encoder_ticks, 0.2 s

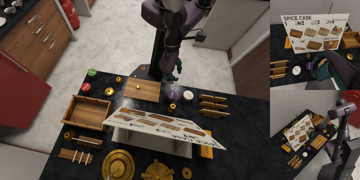R joints 2 30 42 134 81 -10 -41, 315 263 235, -37 41 -83, 92 3 -40, 18, tips 15 30 124, 24 63 125, 6 63 125, -10 40 66, -22 39 59. Torso joints 793. Base. Camera 676 315 699, -34 -29 -90, -65 76 0
2073,2392,2521,3567,2964,1936,1585,18,15,30,124,24,63,125,6,63,125,-10,40,66,-22,39,59,793,0,0,2048

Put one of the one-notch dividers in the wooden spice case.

1981,2481,2584,3530,2850,1811,1704,18,15,30,124,24,63,125,6,63,125,-10,40,66,-21,39,59,793,0,0,2048
